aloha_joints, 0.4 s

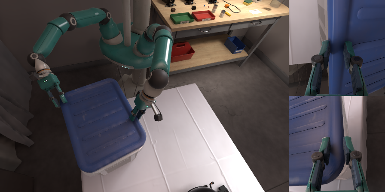R joints -9 66 40 48 49 113, 753 58 306, 41 82 -41, 79 -54 -29, 23. L joints 18 43 43 -1 74 35, 647 395 299, 32 -22 -92, 77 -52 38, 24. Torso joints 557. Camera 932 544 934, -52 -22 -82, -46 89 6
[0.311, 0.756, 0.757, -0.012, 1.285, 0.611, 0.25, -0.151, 1.151, 0.704, 0.845, 0.848, 1.969, 0.24, 0.557]

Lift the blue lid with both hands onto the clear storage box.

[0.316, 0.730, 0.837, -0.006, 1.206, 0.596, 0.00, -0.144, 1.151, 0.738, 0.879, 0.823, 1.927, 0.00, 0.557]
